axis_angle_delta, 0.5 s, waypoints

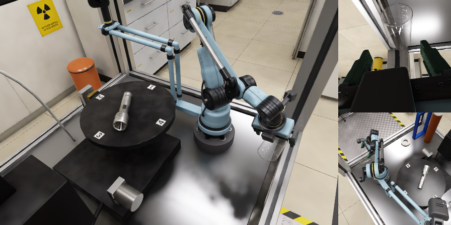R 1 208 125, -47 15 -87, -10 -99 -12, 94. Camera 556 212 694, -58 -44 -68, -54 84 -8

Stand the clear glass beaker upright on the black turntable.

position: -0.7 -0.1 -4.7; rotation: 0.45 0.40 -0.80 1.9
